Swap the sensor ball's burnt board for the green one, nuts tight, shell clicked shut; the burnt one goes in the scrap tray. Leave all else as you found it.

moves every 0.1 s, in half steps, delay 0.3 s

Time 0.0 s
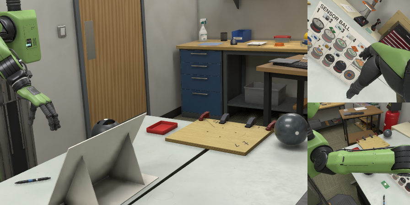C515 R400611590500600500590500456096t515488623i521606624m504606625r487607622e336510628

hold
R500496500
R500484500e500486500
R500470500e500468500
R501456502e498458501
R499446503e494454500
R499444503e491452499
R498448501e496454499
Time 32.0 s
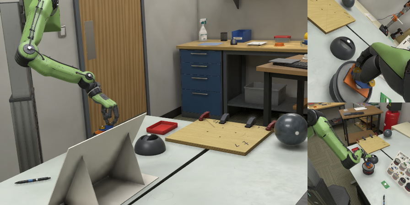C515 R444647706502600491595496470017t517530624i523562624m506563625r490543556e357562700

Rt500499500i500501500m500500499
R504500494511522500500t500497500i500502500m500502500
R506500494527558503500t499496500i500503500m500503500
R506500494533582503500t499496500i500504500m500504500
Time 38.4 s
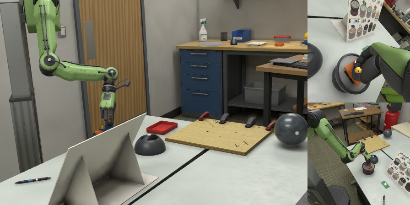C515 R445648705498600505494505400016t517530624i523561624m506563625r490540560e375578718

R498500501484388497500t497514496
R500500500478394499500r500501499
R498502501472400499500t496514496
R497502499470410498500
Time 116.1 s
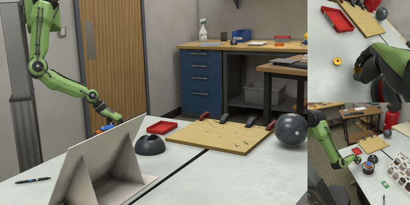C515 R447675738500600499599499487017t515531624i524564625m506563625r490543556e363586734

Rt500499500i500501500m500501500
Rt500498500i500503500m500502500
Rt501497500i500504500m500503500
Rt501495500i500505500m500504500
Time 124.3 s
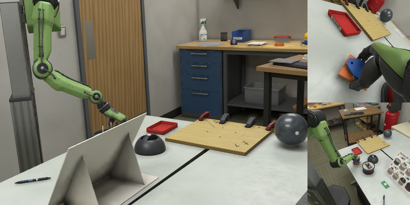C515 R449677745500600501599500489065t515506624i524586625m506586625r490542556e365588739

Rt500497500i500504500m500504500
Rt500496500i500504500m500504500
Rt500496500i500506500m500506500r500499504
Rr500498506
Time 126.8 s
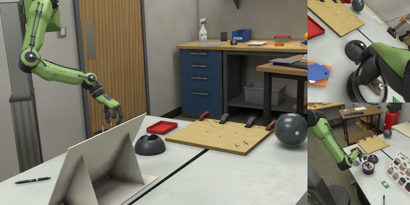C515 R445650718500600501590500457034t515522624i524571626m506571626r490540566e357571710

R500492489i500501500
Rr500500501
Rm500501500
hold
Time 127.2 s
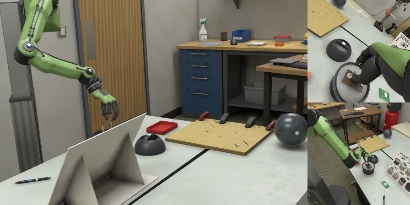C515 R444642705502600499582498443025t515527624i523567625m506567625r490540566e359561699

hold
hold
R500502500
hold
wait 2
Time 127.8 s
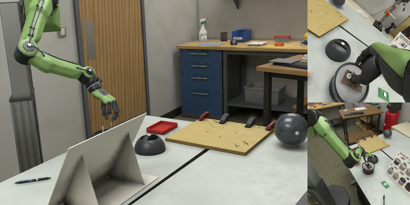C515 R444642705502600498582498443029t515525624i524569625m506569625r490540567e359561699

R500518500
R500538500503500501500
R500552500503500503500
R500556500503500503500
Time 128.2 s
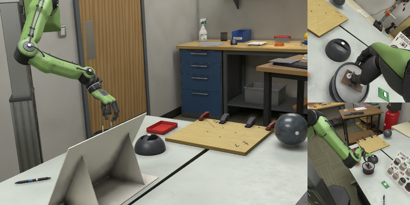C515 R444643705502600498582498443029t515525624i524569625m506569625r490540567e359561699

R502546499
R502532499501500502500
R499516498
hold
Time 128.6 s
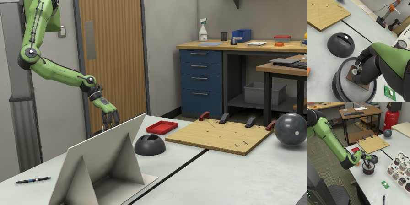C515 R444654705500600501582501443029t515525624i524569625m506569625r490540567e359568706

R500500500
Rt500505500i500496500m500496500
Rt500511500i500488500m500489500
Rt500505499i500498499m500498499r500500499
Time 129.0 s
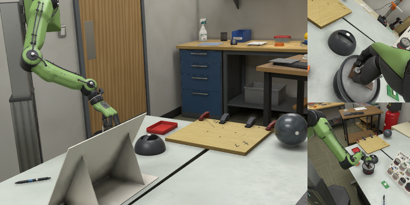C515 R444657705499600501582502443029t515525624i524569625m506569625r490540567e360571709

Rt501509497i499496498m500496498r500500497
Rt501509497i499496498m500496498
Rr500500497
Ri500496500r500500497
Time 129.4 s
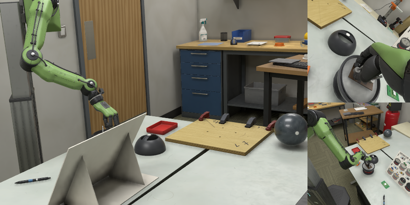C515 R444657705499600501582502443015t515532624i524562625m506563625r490540566e360571709

hold
Rr500500497
hold
Rr500501497
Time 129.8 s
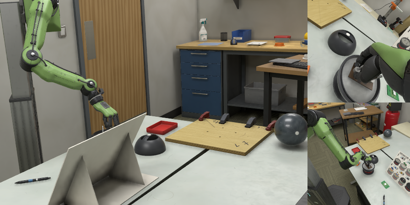C515 R444657705499600501582502443011t515534623i524561625m507560624r490540562e360571709

R500490500
R500474500499500498500
R501458502497500497500r500501498
R501448502
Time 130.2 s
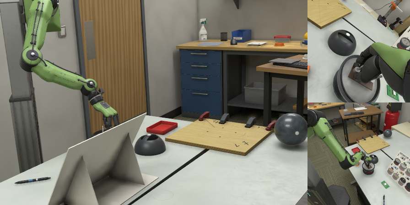C515 R444657705499600501582502443011t515534623i524561625m507560624r490541559e360571709

R498444501497500497500
R498444501497500497500
R508462512497496497500
R525492527499492498500
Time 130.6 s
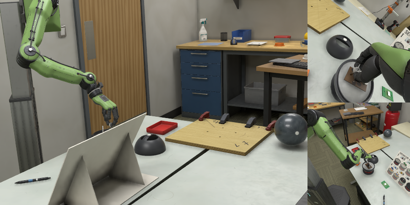C515 R444647705501600499582499443011t515534624i524561625m507560624r490542557e359566704

R538522542500488500500
R550542552501486502500
R557554558501484504500
R559556560501482502500
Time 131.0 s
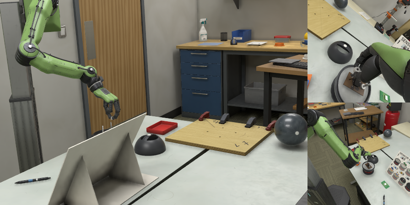C515 R447642708503600498584497446011t515534623i524561625m507560624r490542556e360562700

R558556556501482502500
R556556557503482501500
R556556557503484501500
R556554557502484499500
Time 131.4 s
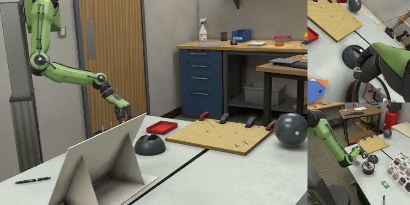C515 R461655722500600499591499458011t515534623i524561625m507560624r490542556e369580721

R556554557502482499500
R555554555500484500500
R548550547500486500500i499496499m500498500r500501499
R533542533500490500500
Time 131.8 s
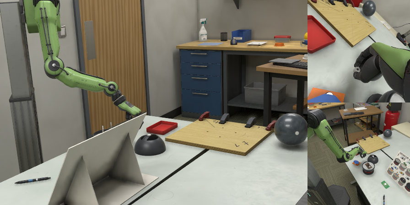C515 R471666733500600500595500469011t515534623i524561625m507560624r490542556e379585733

R517536517500494500500
R509532507
R503522503502500499500t501503499i500498499m500499499
Rt500501500i501500500m500500499
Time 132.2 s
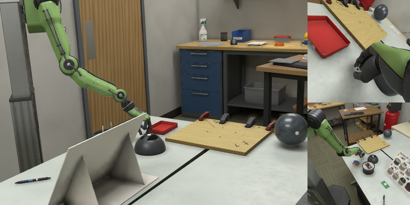C515 R480676742499600500597501478011t515535623i524561625m507560625r490543556e395586745

Rt500498500i500502500m500502500
Rt500497500i500503500m500503500
Rt500496500i499504500m500504500
Rt500495500i500504500m500505500r500499503
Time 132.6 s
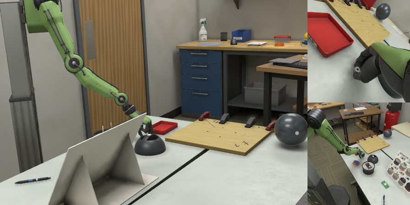C515 R481680743500600501598500478012t515534624i524562625m507561624r490543555e401585748

Ri500503500r500499505
Rt500497501i500502500m500503501r500499505
Rr500499505
Rt500498500r500499505
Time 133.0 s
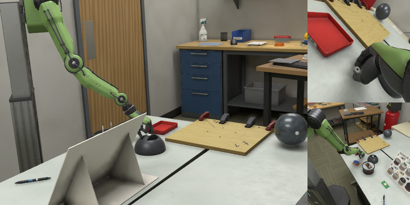C515 R481680742500600501598500478022t515529624i524566625m507566625r490543557e401585748

Rt500499500r500499504
Rr500499503
hold
hold
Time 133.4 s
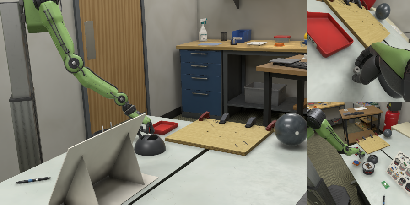C515 R481680742500600501598500478026t515526624i524568625m507568625r490541564e401585748

R498486501
R496472499498500501500t500499500i500501500m500501500
R481458488498502501500
R465450479500506500500
R445444471500510500500
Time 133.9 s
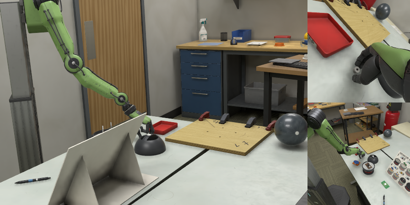C515 R481679742500600501598500478027t515526624i524568625m507568625r490540566e399585747

R434442464500512500500
R430444459500512500500
R430446457500514500500
R431448455500514500500
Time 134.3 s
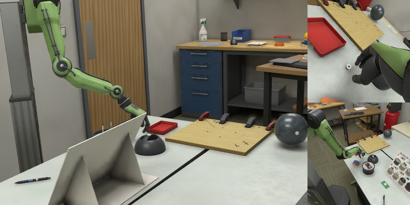C515 R474668738500600500597500474028t515525624i524568625m507569625r490540566e385587739

R433452449500514500500
R437456442500514500500
R442462433499516498500
R448468425499516498500
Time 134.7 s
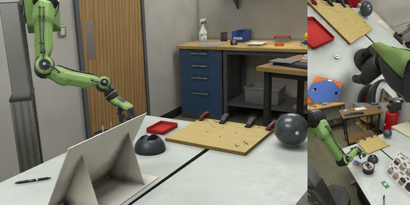C515 R457655727500600500593500464028t515525624i524568625m507569625r490540566e365580720

R450474420498516501500
R454476417498516501500
R458478417500514500500
R466482427500512500500
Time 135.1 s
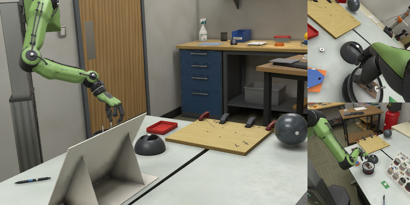C515 R447648715501600500589499454028t515525624i524568625m507569625r490540566e359569707

R474488444500510500500
R485494469
R495498491500502500500
R500498500
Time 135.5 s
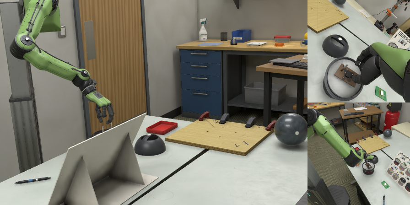C515 R438643698501600499584499445028t515525624i524568625m507569625r490540566e358552693

hold
R500502500
R500520500
R500538500
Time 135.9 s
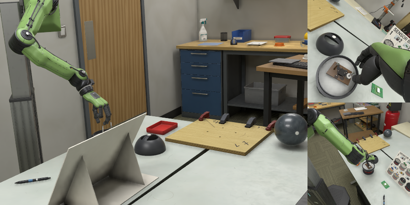C515 R436642694501600500582499443028t515525624i524568625m507569625r490540566e359548690

R500552500501500502500
R500556500
R501548502501500502500
R503534501
